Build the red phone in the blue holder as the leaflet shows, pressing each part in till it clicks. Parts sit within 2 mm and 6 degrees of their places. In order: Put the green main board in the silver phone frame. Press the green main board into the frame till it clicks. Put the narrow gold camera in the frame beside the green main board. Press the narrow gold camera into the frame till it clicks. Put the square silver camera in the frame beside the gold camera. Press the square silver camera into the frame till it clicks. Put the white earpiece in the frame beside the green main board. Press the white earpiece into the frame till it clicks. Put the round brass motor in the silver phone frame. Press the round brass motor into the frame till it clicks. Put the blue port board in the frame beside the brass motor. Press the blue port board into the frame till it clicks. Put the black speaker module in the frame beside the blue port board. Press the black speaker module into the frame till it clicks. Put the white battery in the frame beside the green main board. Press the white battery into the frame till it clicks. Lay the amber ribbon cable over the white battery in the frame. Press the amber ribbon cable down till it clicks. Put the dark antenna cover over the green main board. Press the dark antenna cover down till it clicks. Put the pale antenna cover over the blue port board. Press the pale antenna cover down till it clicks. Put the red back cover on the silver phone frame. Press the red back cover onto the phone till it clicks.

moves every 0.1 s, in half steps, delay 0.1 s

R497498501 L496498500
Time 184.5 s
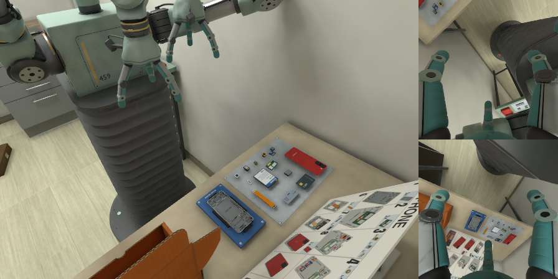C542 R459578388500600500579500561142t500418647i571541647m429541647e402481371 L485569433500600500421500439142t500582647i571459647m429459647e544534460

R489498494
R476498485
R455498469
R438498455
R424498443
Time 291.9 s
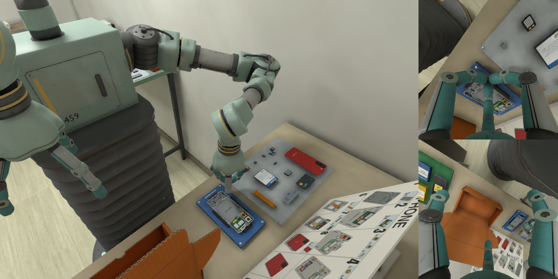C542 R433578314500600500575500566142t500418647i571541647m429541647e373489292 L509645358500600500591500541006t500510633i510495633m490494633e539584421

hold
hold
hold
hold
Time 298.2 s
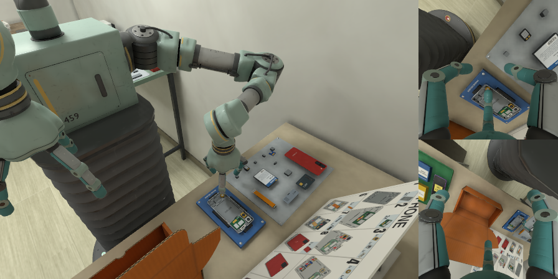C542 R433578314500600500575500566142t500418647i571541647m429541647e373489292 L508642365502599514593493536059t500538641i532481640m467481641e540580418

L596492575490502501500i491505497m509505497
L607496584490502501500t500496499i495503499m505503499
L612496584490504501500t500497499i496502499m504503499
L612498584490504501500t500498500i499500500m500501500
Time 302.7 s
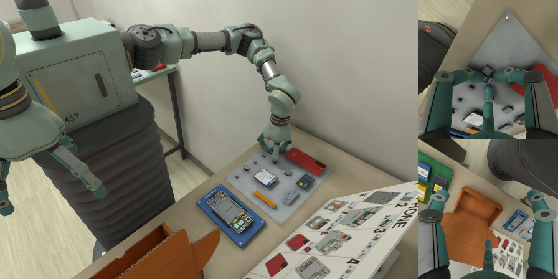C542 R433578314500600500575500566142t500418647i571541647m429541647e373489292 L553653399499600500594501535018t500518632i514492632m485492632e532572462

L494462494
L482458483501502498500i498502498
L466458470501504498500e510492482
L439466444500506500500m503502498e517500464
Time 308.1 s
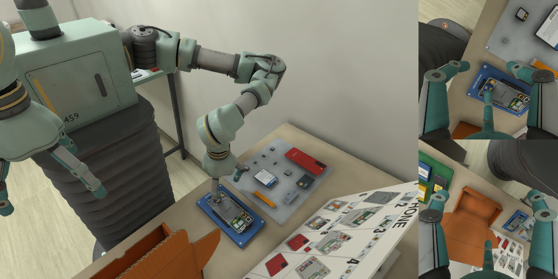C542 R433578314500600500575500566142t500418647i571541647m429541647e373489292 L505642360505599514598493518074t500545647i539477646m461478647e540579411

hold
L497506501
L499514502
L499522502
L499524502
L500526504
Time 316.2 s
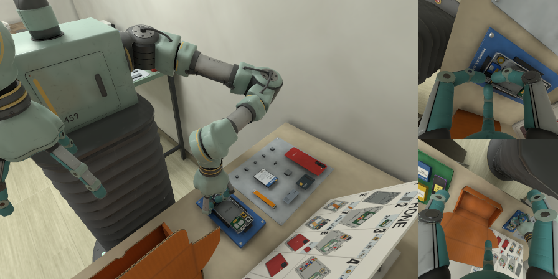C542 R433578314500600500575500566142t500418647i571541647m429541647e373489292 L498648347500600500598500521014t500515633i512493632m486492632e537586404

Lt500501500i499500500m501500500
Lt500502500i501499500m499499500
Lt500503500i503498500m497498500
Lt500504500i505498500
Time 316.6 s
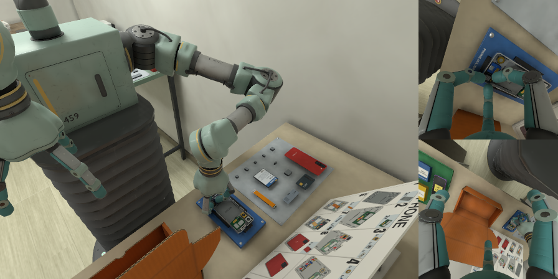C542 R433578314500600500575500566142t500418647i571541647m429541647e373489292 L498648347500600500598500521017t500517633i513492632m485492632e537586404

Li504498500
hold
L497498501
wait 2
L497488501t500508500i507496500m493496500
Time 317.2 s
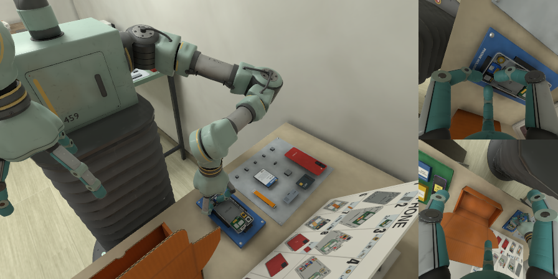C542 R433578314500600500575500566142t500418647i571541647m429541647e373489292 L498648347500600500598500521023t500520633i517490632m483490633e537586404

L497478501501500498500t500514502i514492505m486492505
L499466502504500497500t500516509i520488514m480488514
L498464504506500497500t500517513i516491513m484491513
L501466510508500498500
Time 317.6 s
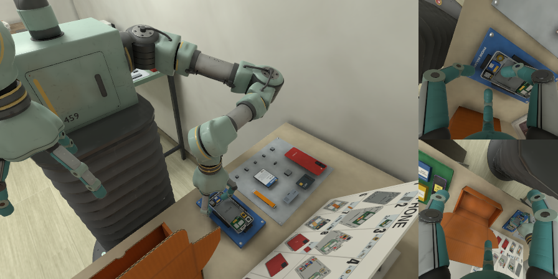C542 R433578314500600500575500566142t500418647i571541647m429541647e373489292 L498644347501600502598499521066t500539642i536479645m464479645e538583403

L504472518508500498500
L508482532511500497500
L510490544514500496500
L513498548514500496500t500501500
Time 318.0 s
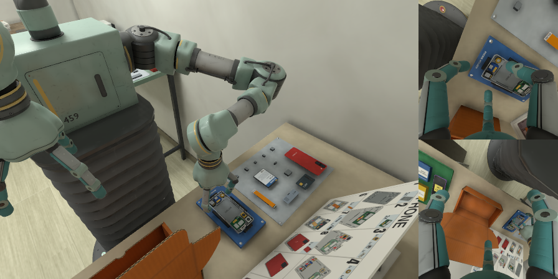C542 R433578314500600500575500566142t500418647i571541647m429541647e373489292 L499641351502600508598496521074t500544647i539478647m461478647e539580403

L513500543514500496500
L507500529
hold
hold
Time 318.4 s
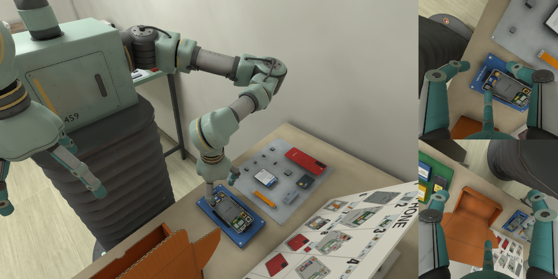C542 R433578314500600500575500566142t500418647i571541647m429541647e373489292 L501641357504599513598493521074t500545647i539478647m461478647e539579405

hold
L499506502
L499514502
L500522504
L500522504
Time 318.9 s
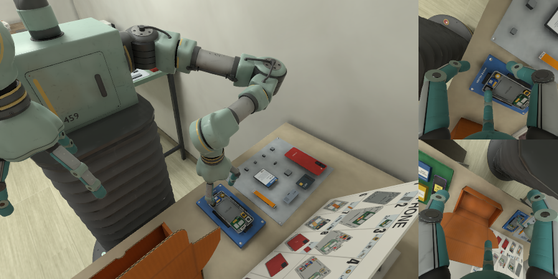C542 R433578314500600500575500566142t500418647i571541647m429541647e373489292 L501644357504599514598493521074t500545647i539478647m461478647e539580406

L499526506
L498532508
L500536509m498499501
L500538512
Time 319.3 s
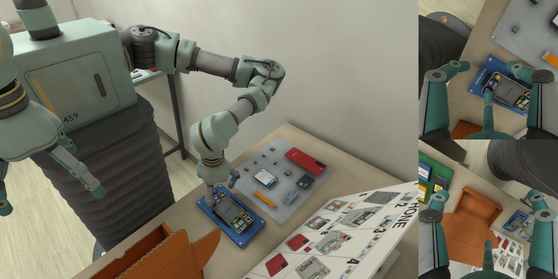C542 R432578314500600500575500566142t500418647i571541647m429541647e373489292 L501645356504599510598494521072t500545647i539478647m464479643e539581407

Lm496497504
L501530514m494497506
L501518514m493496507
L500504512m492496507
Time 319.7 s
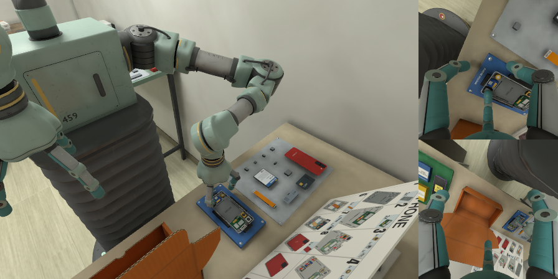C542 R432578314500600500575500566142t500418647i571541647m429541647e374489291 L501646356504600508598495521071t500545647i539478647m465479642e539582409

L499486511m491495507
L497474505m491496506
L496476503m491496504
hold
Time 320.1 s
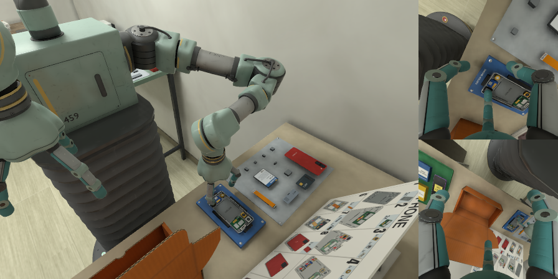C542 R433578314500600500575500566142t500418647i571541647m429541647e374489292 L501643357504599512598494521078t500545647i539478647m457475650e539580407

Lm502501498
L496494503m505503497
Lm505503497
hold
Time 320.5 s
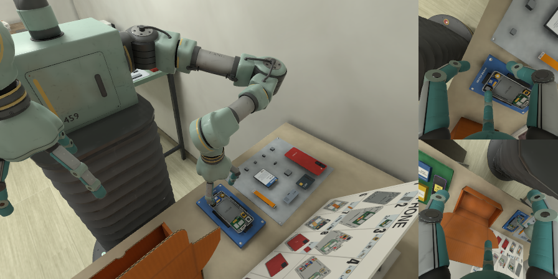C542 R433578314500600500575500566142t500418647i571541647m429541647e373489292 L501642357504599514598493521075t500545647i539478647m460477647e539579406

L510494503t500497499i497502499m503501499
L526488507497500501500t500489498i486508497m513507497
L553484515495500502500t500495499i494503499m506503499
L581486524492500502500t500502500i503498500m498499500
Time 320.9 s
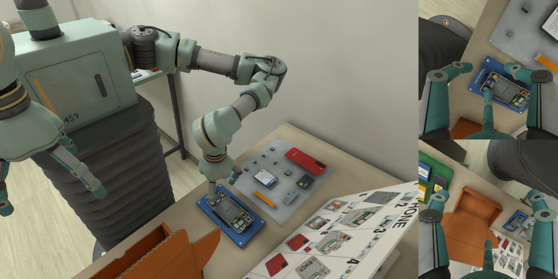C542 R433578314500600500575500566142t500418647i571541647m429541647e373489292 L505641358504599513598494521057t500538645i531483645m469482645e540577409

L604492532489500503500
L617496536489500503500t500504500
L621500537487502502500
L620506536487502502500
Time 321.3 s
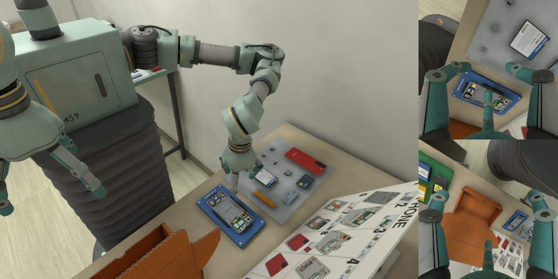C542 R433578314500600500575500566142t500418647i571541647m429541647e373489292 L523640363501600507598497521070t500543646i537479646m463479646e541574426

L606512531489502503500
L587520525492500502500
L558520518495500502500
L531514510
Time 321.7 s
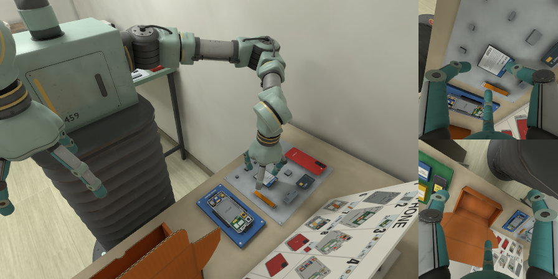C542 R433578314500600500575500566142t500418647i571541647m429541647e373489292 L539643367499600501598500520070t500543646i537479646m463479646e540574436

hold
hold
hold
hold
hold
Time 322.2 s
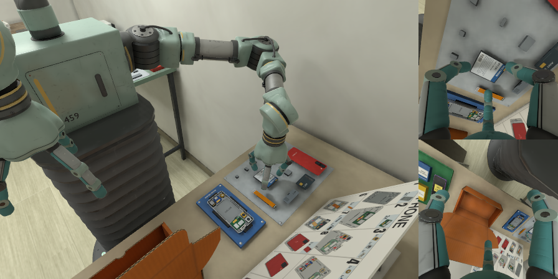C542 R433578314500600500575500566142t500418647i571541647m429541647e373489292 L540644367499600501598500520070t500543646i537479646m463479646e540574437

hold
L496498500
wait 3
L501508507
L501520514498500499500
L502528517
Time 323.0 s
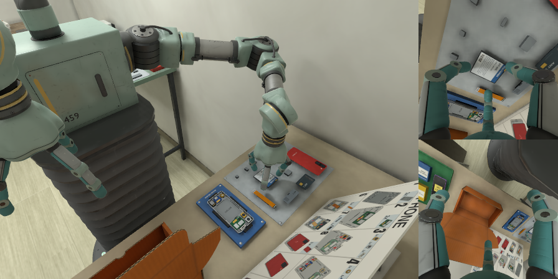C542 R433578314500600500575500566142t500418647i571541647m429541647e373489292 L540646368500600501598500520070t500543646i537479646m463479646e540575437

L500526512
L500518504
L497508501
hold
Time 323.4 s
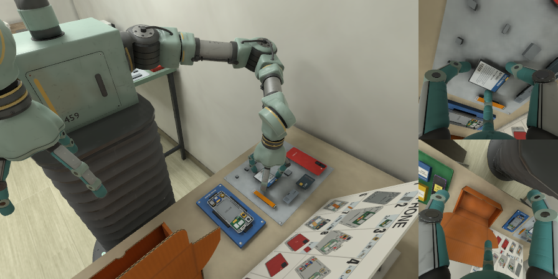C542 R433578314500600500575500566142t500418647i571541647m429541647e373489292 L541649370500600500598500520070t500543646i538478645m463479646e539576439

hold
hold
Lt500496496i496502495m503502495
Lt500495494i495502494m504502494
Lt500495494i495502494m504502494
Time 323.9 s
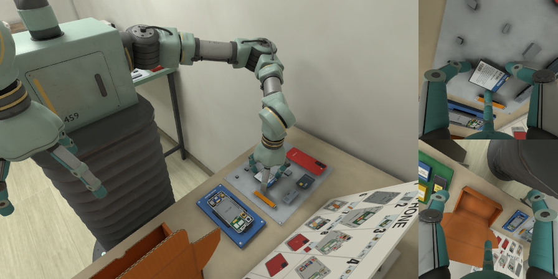C542 R433578314500600500575500566142t500418647i571541647m429541647e374489292 L541650370500600500598500520065t500541643i535480643m465480643e539577439

Lt500495494i496502494m504502494
Lt500496498i499501500m501501500
Lt500498502i496502501m504503501
Lt500496502i492504500m508505500
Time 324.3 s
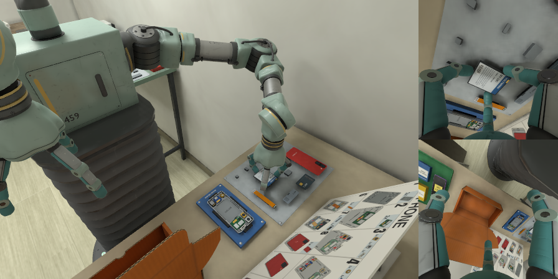C542 R433578314500600500575500566142t500418647i571541647m429541647e373489292 L541650370500600500598500520059t500537638i532481638m467481638e539577439

Lt500494500i491505498m510506498
hold
Lt500493498
Lm507505498
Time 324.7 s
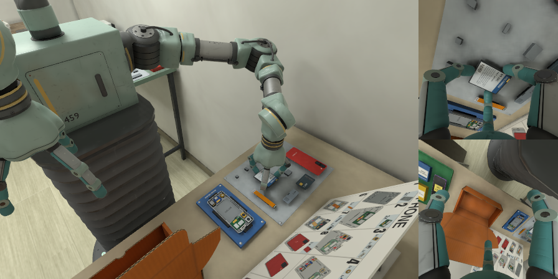C542 R433578314500600500575500566142t500418647i571541647m429541647e373489292 L541650370500600500598500520056t500537641i530483639m469482640e539577439

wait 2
L495484497
L490472492
L475460479
L457458465
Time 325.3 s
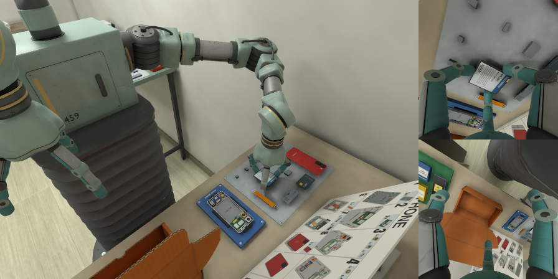C542 R433578314500600500575500566142t500418647i571541647m429541647e373489292 L540648369500600500598500520056t500537641i530483639m469482640e539576438

L434468446e510494440
L419480431
L407490420
L404494418m507506497
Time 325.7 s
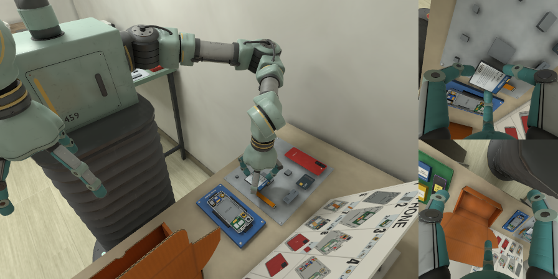C542 R433578314500600500575500566142t500418647i571541647m429541647e373489292 L530643360500600500598500520056t500537641i530483639m469482640e541575431

L404498418
L408500422
L422508435
L438512450
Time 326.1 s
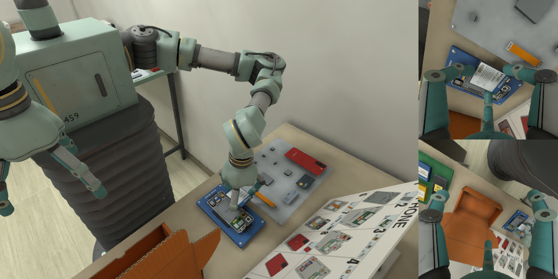C542 R433578314500600500575500566142t500418647i571541647m429541647e374489292 L513643345500600500598500520056t500537641i530483639m469482640e540579410

L462512470
hold
hold
hold
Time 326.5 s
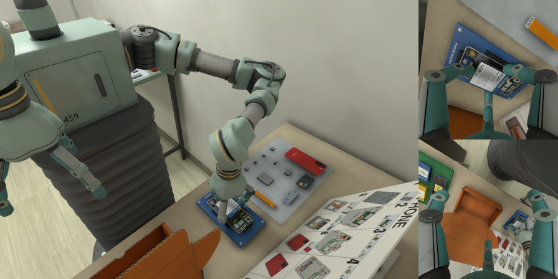C542 R433578314500600500575500566142t500418647i571541647m429541647e373489292 L509645341500600500598500520056t500537641i530483639m469482640e538581405

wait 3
L499496502
hold
hold
L496500503
L494504503500502500500
L494506503t500493498i494505498m507506498
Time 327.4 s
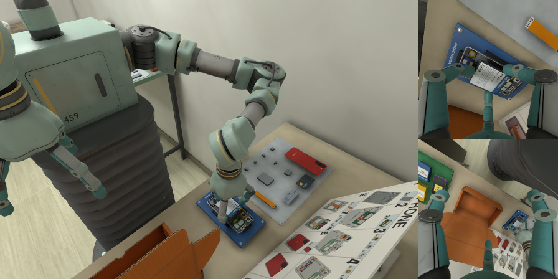C542 R433578314500600500575500566142t500418647i571541647m429541647e373489292 L509645342500600500598500520056t500537641i530483639m469482640e539581405

L496506503
L497502501
hold
hold
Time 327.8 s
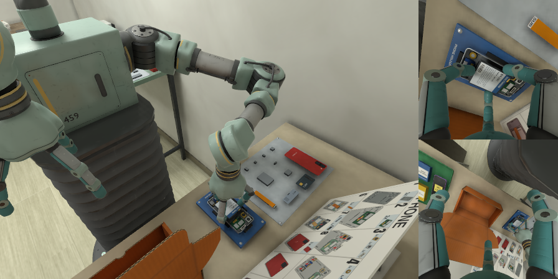C542 R433578314500600500575500566142t500418647i571541647m429541647e373489292 L508647342500600500598500519056t500537641i530483639m468482640e538582405

Lt500494498i496503498m505505498
Lt500498500i498501500m502502500
Lt500501501i501500501m499500501
Lt500502502i502499503m498499503
Lt500502502i502499503
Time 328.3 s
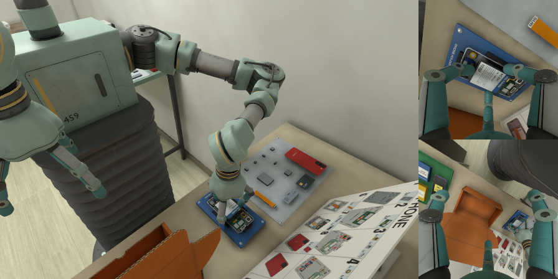C542 R433578314500600500575500566142t500418647i571541647m429541647e373489292 L508646342500600500598500520060t500539642i531482641m466481642e538582405

Lt500501502
Lt500502502i500500501m500500501
Lt500503502
hold
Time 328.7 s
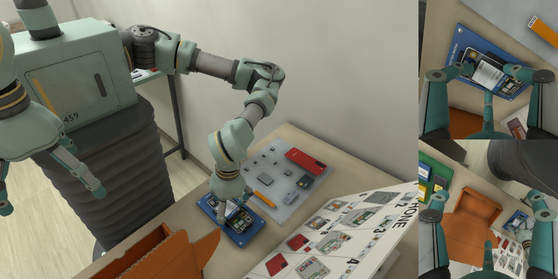C542 R433578314500600500575500566142t500418647i571541647m429541647e374489292 L508646342500600500598500520062t500540644i533482643m465481644e538582405

hold
hold
L496488503501500498500t500505503i504497504m497498503
L498476504503500499500t500506503i505497504m496497503
L501468507505500498500i505497502
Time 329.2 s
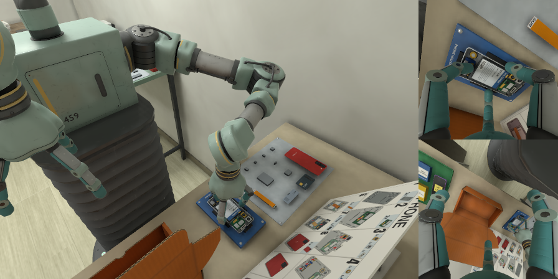C542 R433578314500600500575500566142t500418647i571541647m429541647e374489292 L508646342500600500598500520068t500544647i535480645m463480645e538582405

L504468514508500498500t500501500i503498501
L510478528512500495500t500499499
L515488540515500494500i501499500
L518496546516500495500
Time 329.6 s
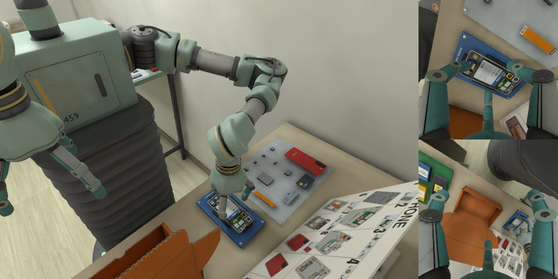C542 R433578314500600500575500566142t500418647i571541647m429541647e373489292 L509642345502600505598497519074t500546647i539478647m462478647e539578404

L517498544516500495500t500499500
L511498531
hold
hold
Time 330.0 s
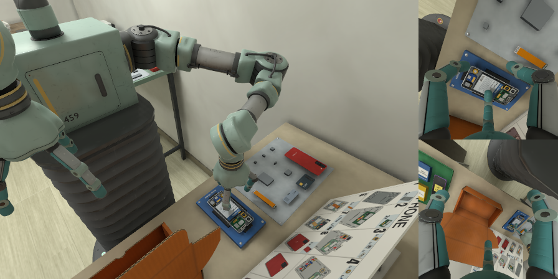C542 R433578314500600500575500566142t500418647i571541647m429541647e373489292 L512642351504599513598493519074t500545647i539477647m462478647e540575406

hold
L499508502
L499516502
L499524502
L499524502
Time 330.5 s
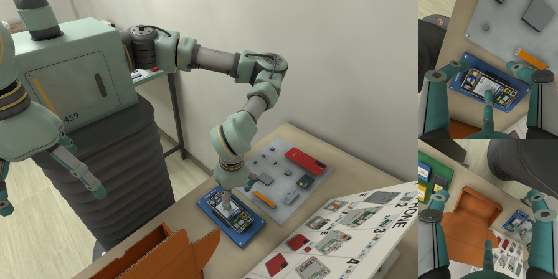C542 R433578314500600500575500566142t500418647i571541647m429541647e373489292 L512644352504599513598493519073t500545647i539477647m462478647e540577407

L500528504
L500538509m498499501
L500544512m496498502
L501544514
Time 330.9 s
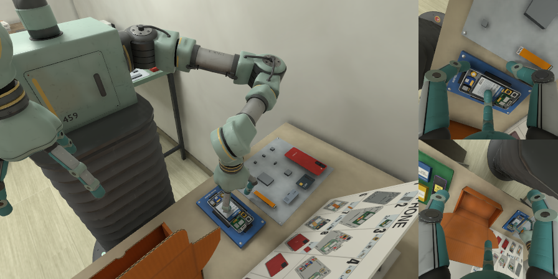C542 R432578314500600500575500566142t500418647i571541647m429541647e374489292 L512646351504599510598494519071t500545647i539477647m465480643e540579408

L503542515m493497505
L502536517m491496507
L502522517m490496508
L500506513m488495509
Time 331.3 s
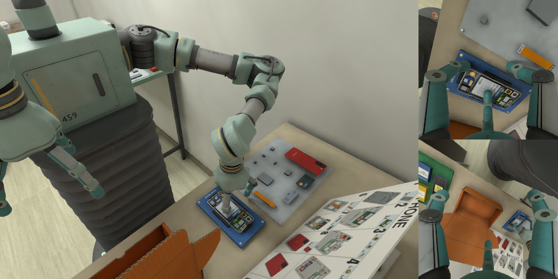C542 R432578314500600500575500566142t500418647i571541647m429541647e374489291 L512646350504600508598495519070t500545647i539477647m467480641e540579409

L500488512m487495509
L498476508m487495507
L498478504m487494504
hold
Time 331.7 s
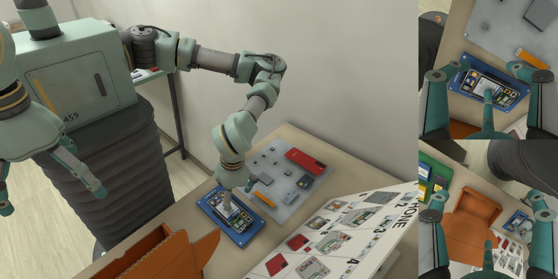C542 R433578314500600500575500567142t500418647i571541647m429541647e374489291 L513644352504599511598494519075t500545647i539477647m459477650e540577409

Lm500500498
Lm507503497
Lm507504497
Lm505502498
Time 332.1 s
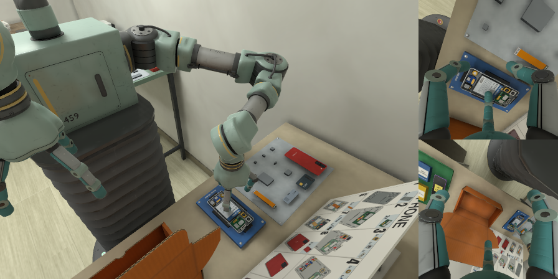C542 R433578314500600500575500566142t500418647i571541647m429541647e373489292 L512642351504599513598493519075t500545647i539477647m459477648e540576407

L507494499500496500500t500493494i493504492
L523486496497488501500t500489489i490506487m508505490
L540482494495478502500t500488487i490506488m511506486
L552484492492470502500t500490492i491505493m510506488
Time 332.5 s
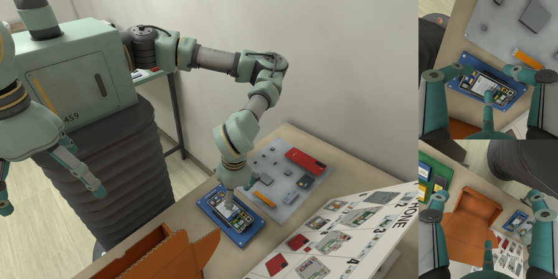C542 R433578314500600500575500566142t500418647i571541647m429541647e373489292 L514641351504599513597493522057t500535638i530483637m466481642e540576407

L560492494490464501500i490505498m509505494
L564500492488460500500i495503499m509505498
L564506492488458500500t500498499i495503499m505503499
L562514491489458499500t500496500i497502500m505503500
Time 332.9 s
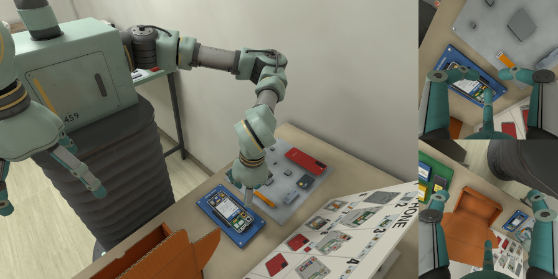C542 R433578314500600500575500566142t500418647i571541647m429541647e373489292 L526641349500600507589497545035t500527633i521488633m479488633e541576413

L557520492489460499500t500494500m503502500
L551526494490462497500t500496498i497502498m503502498
L537524495492470498500t500489494i487508491m513507491
L520516497494480499500t500499499i497502498m503502498
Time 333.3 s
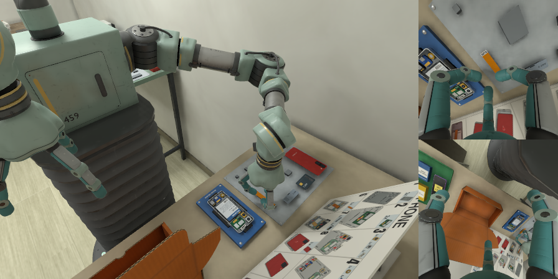C542 R433578314500600500575500566142t500418647i571541647m429541647e373489292 L534644348500600502579499562025t500522631i517490631m482490631e540579416

Lt500494497i491505495m510506495
L500500500498498499500t500504503i507496505m494496505
Lt500503503
hold
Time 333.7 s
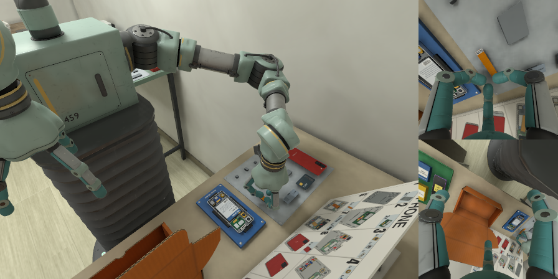C542 R433578314500600500575500566142t500418647i571541647m429541647e373489292 L536646347500600500575500566020t500519631i515491631m485491631e540581417

hold
hold
L496496500
hold
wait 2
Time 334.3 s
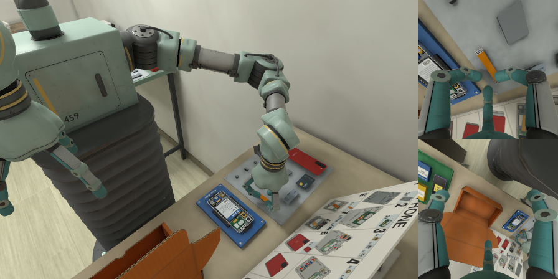C542 R433578314500600500575500566142t500418647i571541647m429541647e373489292 L536646347500600500575500566026t500521633i518490632m482489633e540581417

L496510507500498500500
L494522515500496500500
L494532515
L496528511
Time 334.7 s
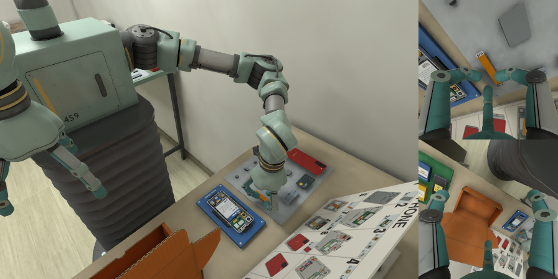C542 R433578314500600500575500566142t500418647i571541647m429541647e373489292 L535649349500600500574500567026t500521633i518490633m482489633e540582419

L497518505
hold
hold
L497498501
